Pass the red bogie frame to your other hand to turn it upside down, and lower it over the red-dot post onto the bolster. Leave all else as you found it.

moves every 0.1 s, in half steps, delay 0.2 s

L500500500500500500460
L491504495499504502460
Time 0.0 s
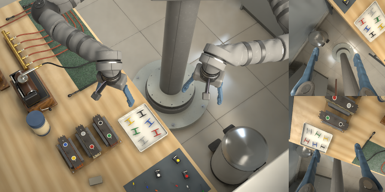C563 R471788399500600500407500537124e411731456 L554782399500600500407500537124e633728426

L475508486496510505460
L451516474489518509500
L428522462485526514460
L414528453481532516460
L407530449480534517460e438574505
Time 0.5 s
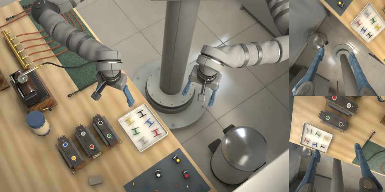C563 R471788399500600500407500537124e411731456 L549783396497600497410498543084e630730426

L407532449479536519475e437576509
L405530451479536519500e437574515
L405532451479536519500
L405532451479536519500
L413542454479534519500
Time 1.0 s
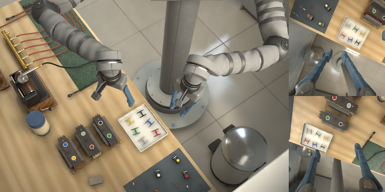C563 R471788399500600500407500537124e411731456 L530790386482598487424495565032e617744427

L423556458477534520500
L435572465477536520500
L444584470477536520500
L453580475480532517500
L464568480484526515500
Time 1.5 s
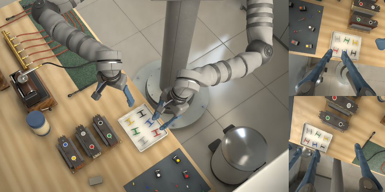C563 R471788399500600500407500537124e411731456 L513801377465592481444496583032e606756431

L476546488488516511500
L488526492
hold
hold
hold
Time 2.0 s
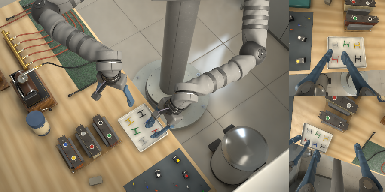C563 R471788399500600500407500537124e411731456 L507812374455587479457500590032e603765436

hold
L500500500500502500500
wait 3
L500508500
L500516500
L500524500500502500500
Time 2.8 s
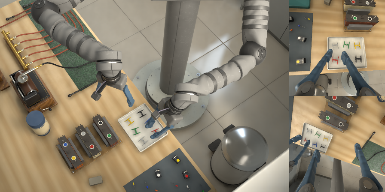C563 R471788399500600500407500537124e411731456 L507812373455587479458500591032e603765436

L500526500
L500526500
L500524500
L500520500
L500516500
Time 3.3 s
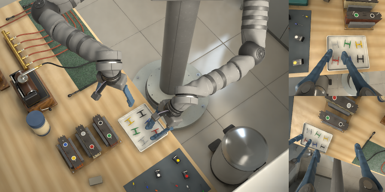C563 R471788399500600500407500537124e411731456 L507817373454587479459500591032e603767437

L500512500
L500508500
hold
L500504500500500500490
L500504500500500500490
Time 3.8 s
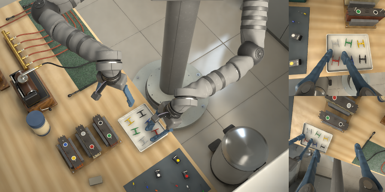C563 R471788399500600500407500537124e411731456 L507820373454587479459500591032e602768438

L500504500500500500490
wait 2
L501504498500500500490
L501504498500500500490
L501504498500500500490
hold
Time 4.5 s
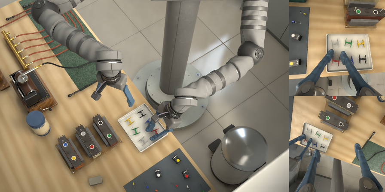C563 R471788399500600500407500537124e411731456 L507820373454587479459500591024e602768438

hold
R505492497501502493460 L501492498
R511482493502506486460 L500478500
R519470487501510474460 L502456501497504503500
R524460484502512467500 L502440501492510509500
R530454481501514462460 L503428503487518515500
R530450481501514459460 L502422504482524524500
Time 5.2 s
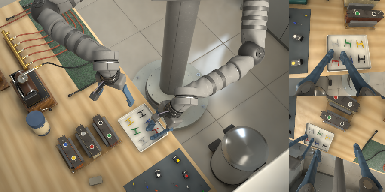C563 R473786398507600501408506539106e410731457 L507817373454586479459500591024e603767437

R530450481501514459474 L503420505479528527500
R530448481501514459500 L505420507478528529500
R531448479501514459500 L503420505477528530500
R529450478502514457500 L503420505477528530500
R531450479502514457500 L505420507477530530500
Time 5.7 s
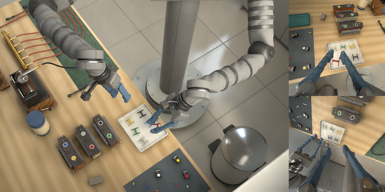C563 R479775394535594499418531548042e408730460 L507801374438575477474507596024e613768438

R529448478502514457500 L506418505478530529500
R530448481501516459500 L506418505477530527500
R528448479501516459500 L505418507478530529500
R528448479501514459500 L505420507477528530500
R529446478501514459500 L505418507477528530500
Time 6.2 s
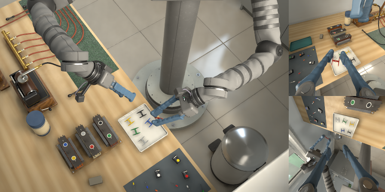C563 R486764390562579496437553557042e406731464 L508783376420557482492520598024e621769441

R529448478501514459500 L506420508477528530500
R528446479501514459500 L505418510477530530500
R527448478501514459500 L505420510477530530500
R527446478501516456500 L506418508475530529500
R527446478501516456500 L506418508477528527500
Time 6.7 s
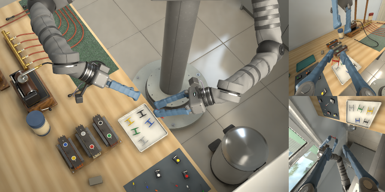C563 R492753385581557489461567563042e405734466 L510766377407536492506537593024e622770442

R528446479502516457500 L508418509477528527500
R529452478501514459500 L505420510478530529500
R534458479501514459500 L508420509477530530500
R541472480501514459500e522564505 L508418509477530530500
R545482481501514459500e532582506 L508422509478528529500
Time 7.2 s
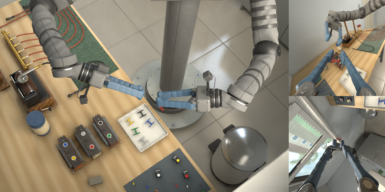C563 R498742381593531479490574567042e405740469 L511749379402516508516554582024e618768439

R543492484501512464500e536584504 L506434508480524523500
R533496486501510472500e533570505 L506448505486518517500
R519498493e525548505 L503468503491512511500
R510500498499504492500e516530503
Re509516502 L500496500
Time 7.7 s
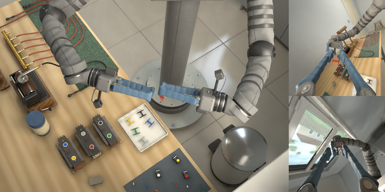C563 R506738377596505471517572567042e411754470 L513733381404500526519569569024e610762434

hold
hold
hold
hold
R511500496500500500494
R521500491
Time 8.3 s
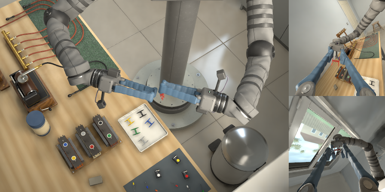C563 R508738376595501469520572567042e413758470 L513731381404498529519571568024e609761433

R530500489501502498500
R530500489
R525500492
R515500495
hold
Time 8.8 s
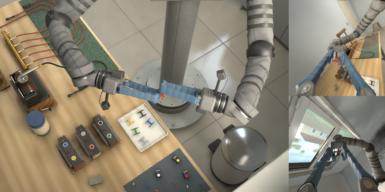C563 R512738375595501469521571567036e415759468 L513731381404498529519571568024e609761433

hold
hold
R500500500500500500474
hold
hold
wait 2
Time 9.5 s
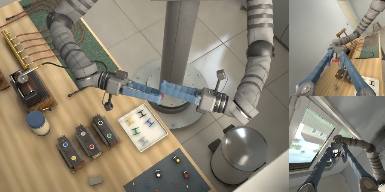C563 R514738374595501469521571567036e416759467 L513731381404498529519571568024e609761433

hold
hold
hold
L500500500500500500516
hold
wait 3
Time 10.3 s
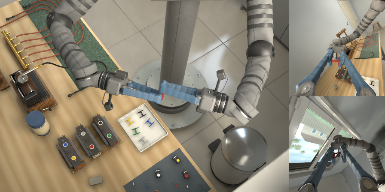C563 R514738374595501469521571567024e416759467 L513731381404498529519571568026e609761433

hold
R497500500 L507500498
R493500502 L520500496
R485504503497498503500 L539502488
R475512502493496508500 L560502483
R466524497489492516500 L568502479
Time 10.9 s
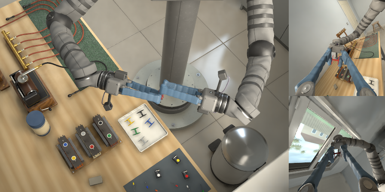C563 R513738374595501469521571567024e416759467 L515731381404498529519571568040e610761433

R460534492482488524500 L564500481
R458542488476484532500 L544500485
R456548484471482533500
R456550484473482535500 L508500497
R456550484473482535500 L502502501
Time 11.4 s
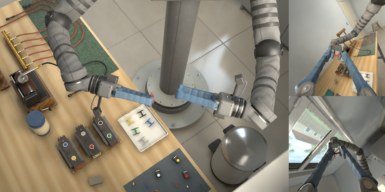C563 R505744373596512475506581559024e415757466 L527732377404498529519571568040e616759433

R456548484473482535500
R456550484472482536500
R455548482472482536500 L500500500
R455548482472482536500
R455548482473482535500
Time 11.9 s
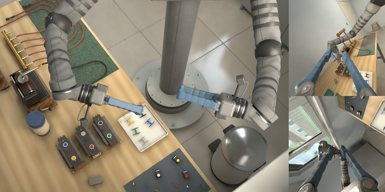C563 R496754369594531483477589539024e417753460 L527732377404498529519571568040e616759433

R455550482473482535500
R455548482473482535500
R455550482472482536500
R455548482472482536500
R455548482470482535500
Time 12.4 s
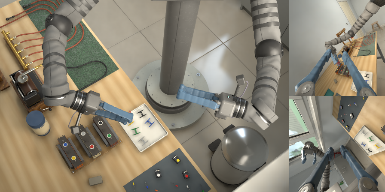C563 R486765366585551487451586516024e419750455 L527732377404498529519571568040e616759433

R453548481471482533500
R453548481473482535500
R453548481473482535500
R453548481472484536500
R453548481470484535500
